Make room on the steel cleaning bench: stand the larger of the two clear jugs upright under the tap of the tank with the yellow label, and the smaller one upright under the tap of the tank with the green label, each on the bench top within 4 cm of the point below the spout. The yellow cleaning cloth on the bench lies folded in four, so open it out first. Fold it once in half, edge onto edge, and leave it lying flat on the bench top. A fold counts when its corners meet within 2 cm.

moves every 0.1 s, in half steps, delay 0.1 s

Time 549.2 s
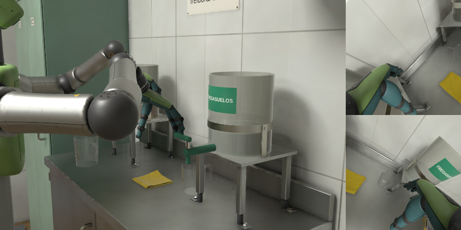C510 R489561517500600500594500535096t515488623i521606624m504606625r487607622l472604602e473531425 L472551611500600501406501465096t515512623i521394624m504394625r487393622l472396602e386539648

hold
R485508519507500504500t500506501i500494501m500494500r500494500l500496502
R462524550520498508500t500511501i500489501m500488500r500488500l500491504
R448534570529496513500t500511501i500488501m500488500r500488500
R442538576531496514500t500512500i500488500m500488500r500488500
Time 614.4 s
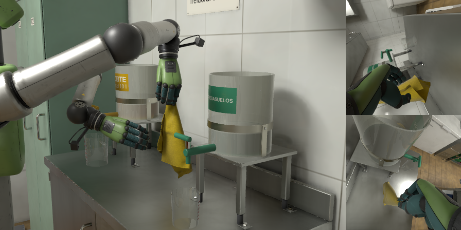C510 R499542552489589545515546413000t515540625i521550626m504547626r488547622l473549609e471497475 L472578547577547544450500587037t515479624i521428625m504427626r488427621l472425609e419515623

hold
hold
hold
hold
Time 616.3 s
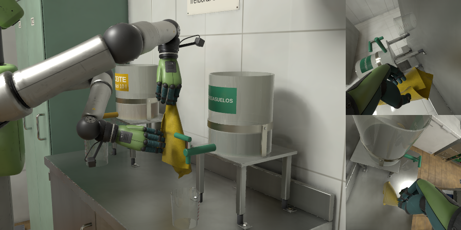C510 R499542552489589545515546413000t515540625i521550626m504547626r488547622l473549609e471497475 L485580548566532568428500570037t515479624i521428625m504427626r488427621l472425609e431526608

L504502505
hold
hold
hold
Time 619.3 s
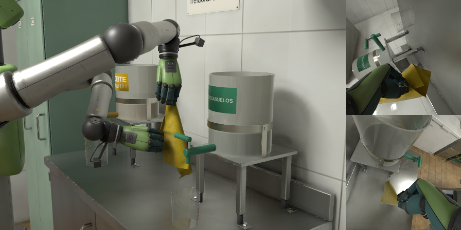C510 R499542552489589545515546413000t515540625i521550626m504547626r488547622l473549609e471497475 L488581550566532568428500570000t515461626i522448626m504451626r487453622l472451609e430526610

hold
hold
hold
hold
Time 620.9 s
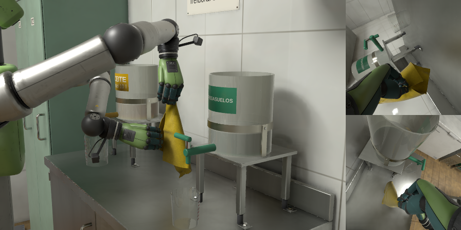C510 R499542552485588545529548417000t515540625i521550626m504547626r488547622l473549609e471497473 L486579554568530567432490573000t515460625i521448626m503451626r487453622l472451609e428523613

R505498503506464492500 L486484531519512515500
R505498503506464492500 L488484532519512516500
R505498503505464494500 L487482534516510517500
R505498503505464494500 L487480534512508520500e459450526
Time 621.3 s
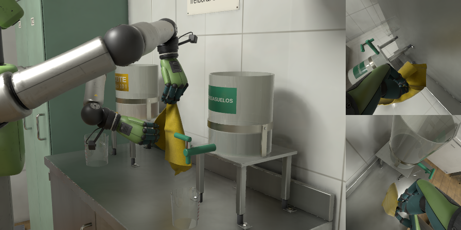C510 R500541553477587544553549430000t515540625i521550626m504547626r488547622l473549609e472498470 L483576561571528565442472576000t514460625i521448626m503451626r487453622l472451609e421513620

R505500503506466492500 L488480532509508523500e457448523
R505502503507464490500 L486478531509508523500
R505502503507464490500e503502477 L488480532509508523500
R506504501507466490500 L491480531508508524500
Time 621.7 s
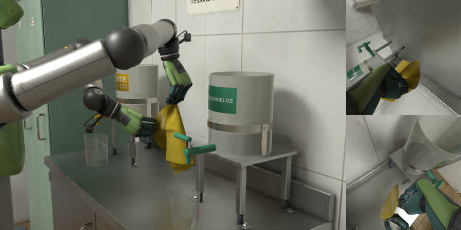C510 R501541554471587541572548450000t514540625i521550626m504548626r488547622l473549609e474500466 L480572568570534562452458577000t514460625i521448626m503451626r487453622l472451609e412502625

R507504499508466489500 L491478529505506525500
R504506500508466489500 L493480526502506526500
R504506500507466490500 L494482524498506526500
R506508501507466490500 L494482524496506525500e461464505
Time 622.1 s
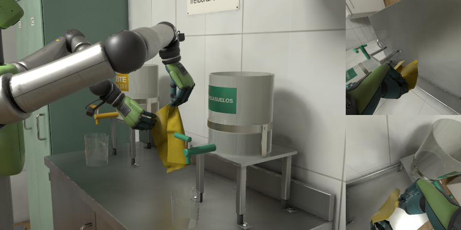C510 R502542554467587537586544474000t514540625i521550626m504548626r488547622l473549609e474502461 L478568574566545560466447578000t514460625i521448626m503451626r487453622l472451609e403493628

R506510501508466489500 L495482522494506524500e466468500
R504510500509466487500 L497484519493506526500
R504510500507468486500 L499484520495506527500
R504514500507468486500 L499486520496506525500
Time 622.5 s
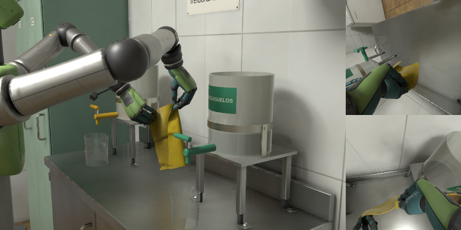C510 R503544554466588534593536500000t514540625i521550626m504548626r488547622l473549609e476506455 L477564579559559555479445581000t514460625i521448626m503451626r487453622l472451609e395487629

R504516500508468484500 L498486517493506526500
R504514500508468484500m501494497e503516477 L499488515492508525500
R504516500507468483500 L501486516492508525500
R504516502507468483500 L502488514490508524500e503514508
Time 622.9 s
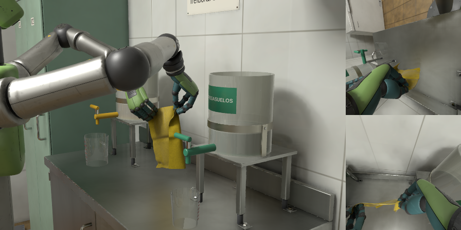C510 R504547554468590531594526522000t514541625i521550626m504548626r488547622l473549609e477510450 L476562582551570550492446584000t514460625i521448626m503451626r487453622l472451609e393488631

R502518501507466483500 L501490512490508524500
R502516501507468483500 L501490512491508522500
R503516504505468482500 L502492514488508523500
R503518504503468481500 L504490513488508523500
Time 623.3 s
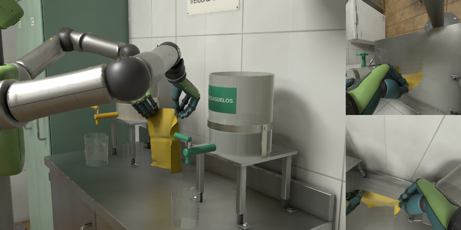C510 R505551554472592528588513546000t514541625i521550626m504548626r488547622l473549609e477515446 L476560585540582542506452588000t514460625i521448626m503451627r487453622l472451609e395492632

R501520503503470481500 L502490513490508524500
R502518501503470481500 L503490511490508524500
R501518503505468482500 L503492511489508521500e523510491
R501518503505470482500 L502494513490508520500e521508491
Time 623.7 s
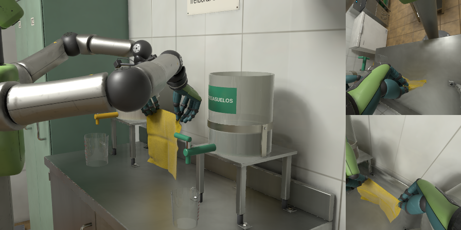C510 R505556555481595523573498568000t514541625i521550626m504548626r488547622l473549609e478520444 L477558588525592531521464591000t514460625i521449626m503451627r487453622l472451609e399496632

R502512501502482488500 L501494507495504513500
L501498503
L499500502500500500500
hold
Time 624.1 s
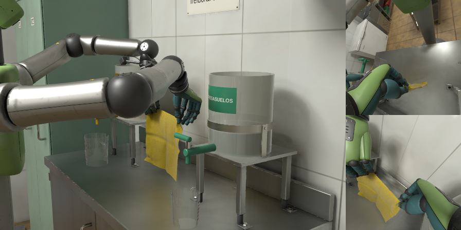C510 R506558555485596523565492576000t514541625i521550626m504548626r488547622l473549609e478523443 L477557589519594527526469591000t514460625i521449626m503451627r487452622l472451609e402497631

hold
hold
hold
hold
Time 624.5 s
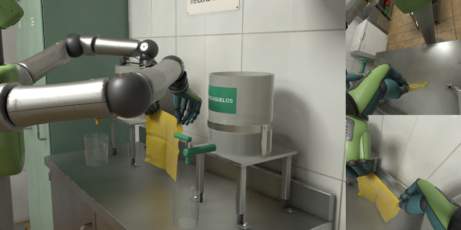C510 R506558555485596523565492576000t514541625i521550626m504548626r488547622l473549609e478523443 L476558589519594527526469591000t514460625i521449626m503451627r487452622l472451609e402497631

hold
hold
hold
hold
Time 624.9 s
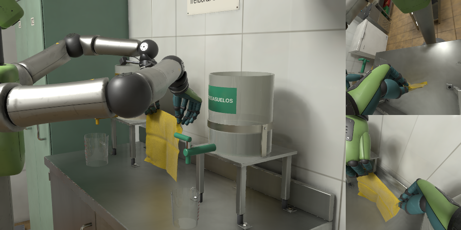C510 R506558555485596523565492575000t514541625i521550626m504548626r488547622l473549609e478523443 L476558589519594527526469591000t514460625i521449626m503451627r487452622l472451609e402497631

hold
R484528487499500502500e498504486 L489530490498498504500
R468556474496502503500e494510472 L475558478495496504500
R456556463493504501500 L459558465495494506500
R448544457491504500500 L450546458494494508500
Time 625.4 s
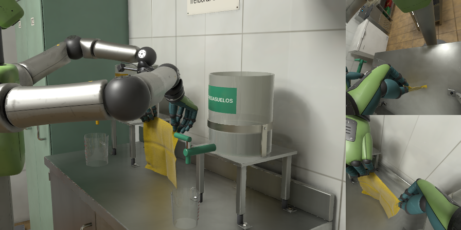C510 R501565551484596521566495575000t514541625i521550626m504548626r488547622l473549609e477524440 L473565585516595525525471593000t514460625i521449626m503451627r487452622l472451609e402499632

R443538454491504500500 L444538455492494507500e487508511
R444538453490504502500 L444538455492494507500e488504510
R444536455490504502500 L446540456492494507500e493510510
R447540454491504500500 L446542456491494509500e495514509
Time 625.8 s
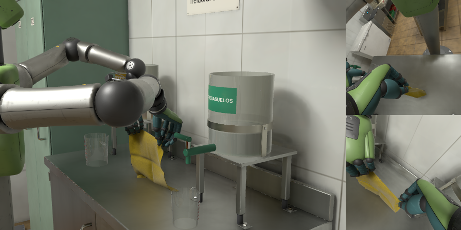C510 R490573542485598516568499573000t514541625i521550626m504548626r488547622l473549609e475526431 L462573576511597521523477595000t514460625i521449626m503451627r487452622l472451609e399501635

R446546456491504500500 L446546456491494509500e501516507
R448548457488504501500 L448550457491496509500e503520506
R450552458488504501500 L451554459491496509500e506522505
R451556461490504502500 L454556463491494509500e509524505
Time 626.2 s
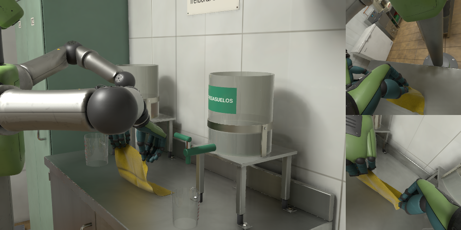C510 R477584531485599508571505570000t514541625i521550626m504548626r488547622l473549609e473528425 L449584565503599514520485597000t514460625i521449626m503451627r487452622l472451609e399505636

R452558462490504502500 L454560463491494509500e512528504
R456558463488504501500 L456564463491494509500e514532503
R459562465488506501500 L459564465489494508500e515536501
R459566465487506502500 L460566468489494508500
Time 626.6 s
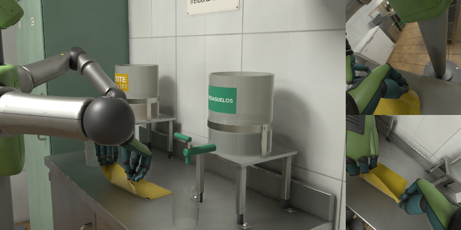C510 R467597523485599501574510567000t514541625i521550626m504548626r488547622l473549609e471533422 L439597557496600507516493598000t514460625i521449626m503451627r487451622l472451609e402511637

R462568469487504502500 L463570472489494508500
R466564473488504501500 L468566474489496508500
R480540483 L479544484
R494512495 L493516496499498502500
